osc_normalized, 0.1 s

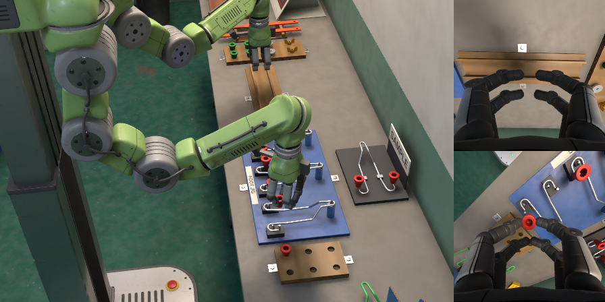R 470 -187 128, 0 -1 -100, 58 81 -1, 19, tips 18 -17 146, 18 17 146, -18 8 142, -18 -6 142. L 498 429 108, 0 0 -100, 1 100 0, 16, tips 19 16 130, 18 -16 131, -18 -16 131, -18 16 131. Base. Camera 261 -1222 1179, 5 76 -65, 99 -11 -4

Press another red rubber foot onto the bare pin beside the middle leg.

[-0.004, 0.120, -0.008, 0.000, 0.000, 0.000, 0.93, 0.000, 0.000, 0.000, 0.000, 0.000, 0.000, 0.000, 0.000, 0.000, 0.000, 0.000, 0.000, 0.000, 0.000, 0.000, 0.000, 0.000, 0.000, 0.75, 0.000, 0.000, 0.000, 0.000, 0.000, 0.000, 0.000, 0.000, 0.000, 0.000, 0.000, 0.000, 0.000, 0.000, 0.000]
